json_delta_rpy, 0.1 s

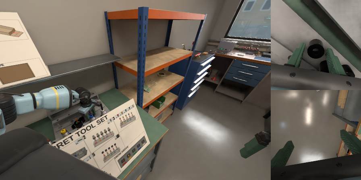R 319 -280 303, 0 1 -100, 17 99 1, 110. L 436 487 36, 0 0 -100, -100 -3 0, 49. Base. Camera 116 30 604, 76 28 -58, 34 -94 0

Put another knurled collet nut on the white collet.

{"left": {"position": {"x": 0.4, "y": 0.8, "z": -1.0}, "grip": 0.08}}
